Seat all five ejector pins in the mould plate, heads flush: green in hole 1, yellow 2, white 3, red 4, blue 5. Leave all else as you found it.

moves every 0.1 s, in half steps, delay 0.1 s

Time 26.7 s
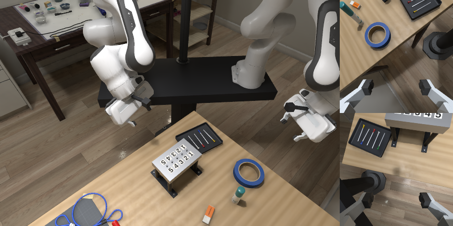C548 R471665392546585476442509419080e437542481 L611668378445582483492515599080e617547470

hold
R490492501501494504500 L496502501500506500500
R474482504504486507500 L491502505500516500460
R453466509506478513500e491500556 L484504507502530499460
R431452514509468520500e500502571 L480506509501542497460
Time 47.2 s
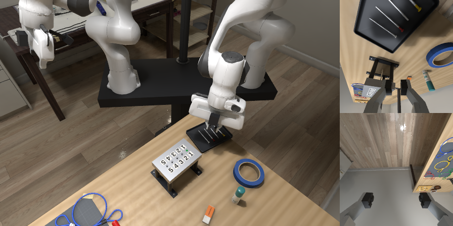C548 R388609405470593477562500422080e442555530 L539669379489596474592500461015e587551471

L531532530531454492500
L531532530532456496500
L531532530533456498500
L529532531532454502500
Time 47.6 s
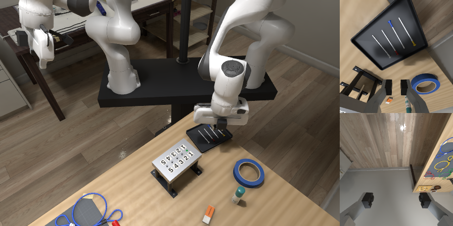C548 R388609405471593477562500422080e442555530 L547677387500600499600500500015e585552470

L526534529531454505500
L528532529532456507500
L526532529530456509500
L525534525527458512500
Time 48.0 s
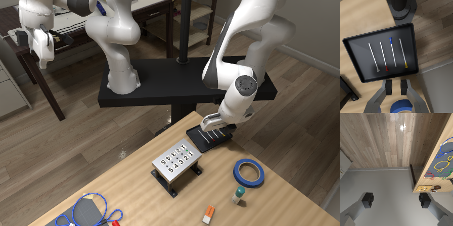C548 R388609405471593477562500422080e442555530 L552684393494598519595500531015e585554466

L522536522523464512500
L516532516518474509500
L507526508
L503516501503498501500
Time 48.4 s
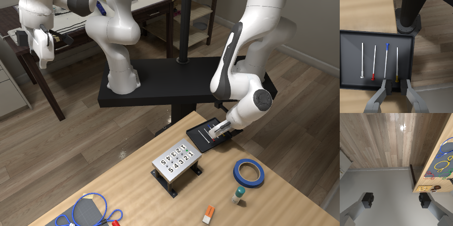C548 R388609405471593477562500422080e442555530 L557692398478592532583500556015e585557460

L500506500
hold
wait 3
L500506500
L500510500500502500500
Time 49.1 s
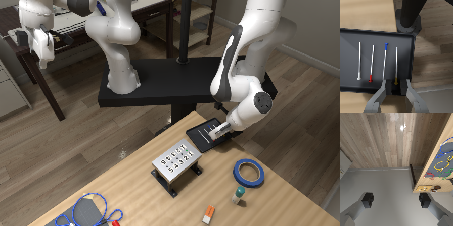C548 R388609405471593477562500422080e442555530 L557693398478592532583500556015e584558459

L500516500
L500520500501502502500
L500520500
L502518499500502500500
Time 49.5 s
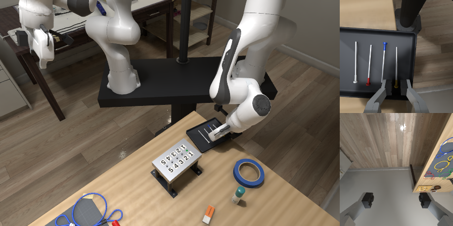C548 R388609405471593477562500422080e442555530 L557696398478592533583500555015e583560457

L500512500
L500508500
L500504500
hold
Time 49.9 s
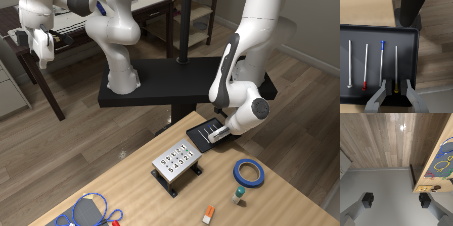C548 R388609405471593477562500422080e442555530 L557699398478592533584500554015e582561455

L500500500500500500486
hold
hold
hold
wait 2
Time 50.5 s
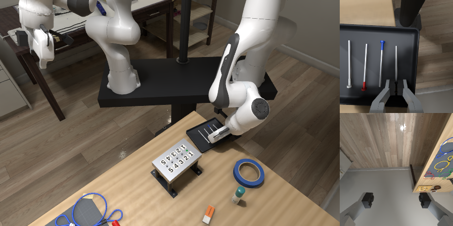C548 R388609405471593477562500422080e442555530 L557699398478592533584500554003e582561455

hold
hold
L500484500
L497466499497500499500
L487444487489496493500
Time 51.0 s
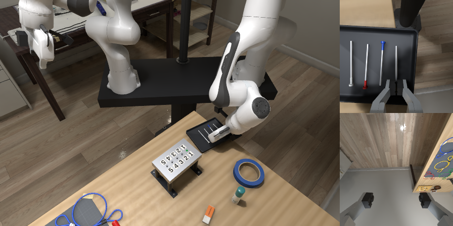C548 R388609405471593477562500422080e442555530 L557698398478592533584500555003e582561456

L474432477479494486500
L458426461467492477500
L447430452458488469500
L439430448453486465500e476488550
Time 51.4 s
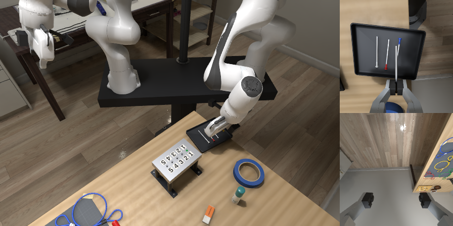C548 R388608405471593477562500422080e442555530 L552684393487597518581500559003e585554465

L437428449453488465500
L436430447454488462500
L438434445456488462500
L435438443457488459500
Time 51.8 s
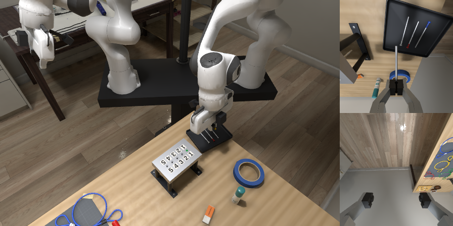C548 R388608405470593477562500422080e442555530 L539669381514598485574499567003e579553474

L432440440457486457500
L430446439457486457500
L428448440458488457500
L427456438460488454500
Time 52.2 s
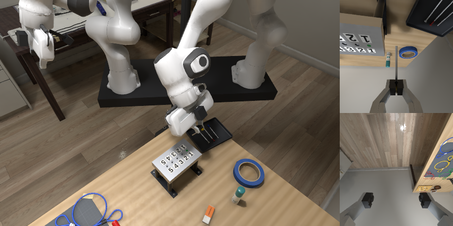C548 R388609405470593477562500422080e442555530 L523654367548577459565500576003e562563478

L429468443462488454500
L446500459468490460500
L466528473476494470500
L485536486486498483500
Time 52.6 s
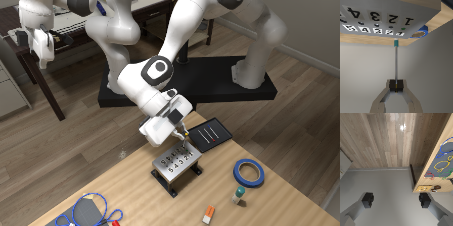C548 R388609405470593477562500422080e443555530 L510650356572548449558500582003e544587474

L497530497496500493500
L500514500
L500506500
hold
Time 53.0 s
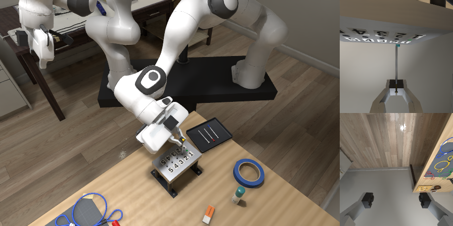C548 R388609405470593477562500422080e442555530 L509655355574542448557500582003e541596472

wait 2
L500502500
L500506500
L500510500
L500512500
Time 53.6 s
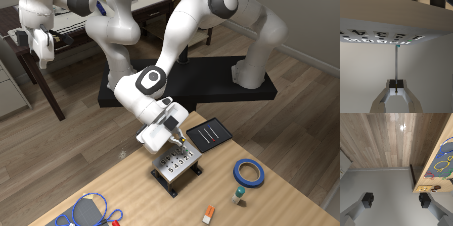C548 R388609405471593477562500422080e442555530 L509656355574542448557500582003e541596472

L500512500
L500510500
L500510500
L500510500
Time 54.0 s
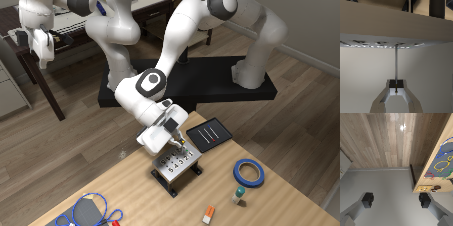C548 R388609405471593477562500422080e442555530 L509658355574542448557500582003e540597472

L500510500
L500510500
L500510500
L500510500
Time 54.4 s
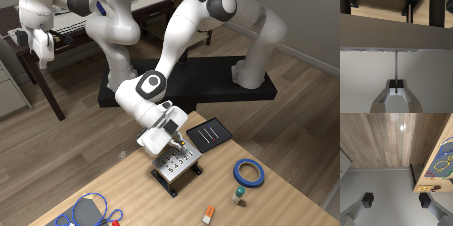C548 R388609405471593477562500422080e442555530 L509660355574542448557500582003e540598472

L500512500
L500512500
L500512500
L500510500
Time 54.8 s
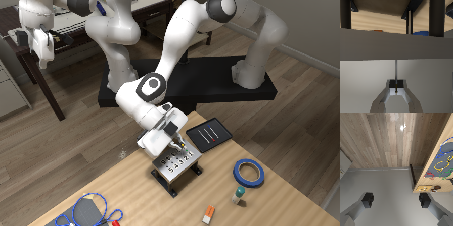C548 R388609405471593477562500422080e442555530 L509663355574542448557500582003e540599471

L500510500
L500510500
L500512500
L500512500
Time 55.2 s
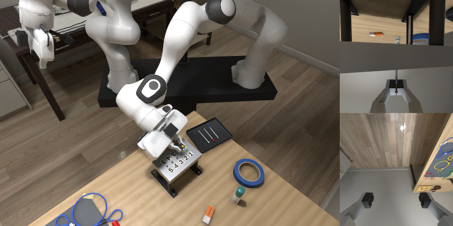C548 R388609405471593477562500422080e442555530 L509665355574542448557500582003e539600471

L500510500
L500510500
L500510500
L500512500
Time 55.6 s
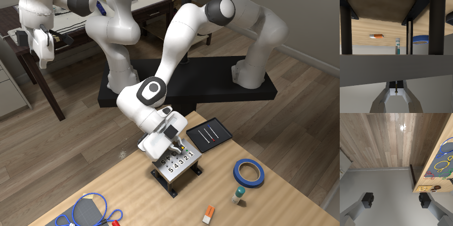C548 R388609405471593477562500422080e442555530 L509667355574542448557500582003e539602471

L500510500
L500510500
L500506500
L500504500
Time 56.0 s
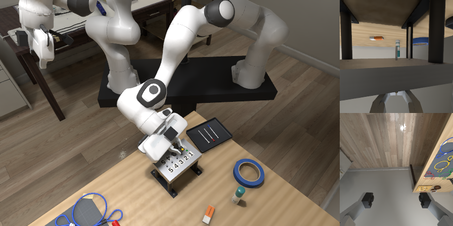C548 R388609405471593477562500422080e442555530 L509670355574542448557500582003e539603470

hold
hold
L500500500500500500512
hold
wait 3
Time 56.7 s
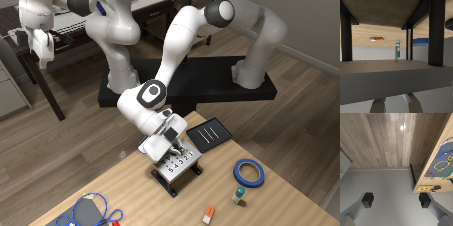C548 R388609405471593477562500422080e442555530 L509670355574542448557500582003e539603470

hold
L500492500e498500507
L501480502503500501500
L509474510508502510500
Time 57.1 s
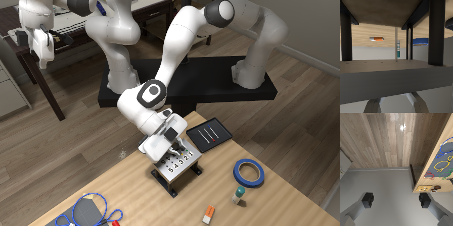C548 R388609405471593477562500422080e442555530 L509670355574542448557500582015e539603471

L524480522516506522500
L536492534526510534500
L542508545534514539500
L548514550538514544500
